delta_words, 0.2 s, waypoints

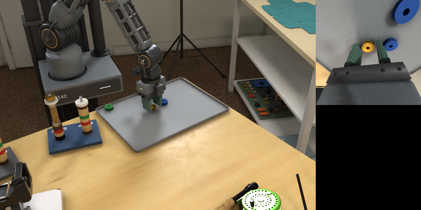R -50 702 1082, 0 100 0, 70 0 72, 41. Base. Camera 729, -2 55 84, 100 4 0

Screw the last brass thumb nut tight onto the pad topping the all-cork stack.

R left 1 down 10 away 2 tipaway 0 B500500500
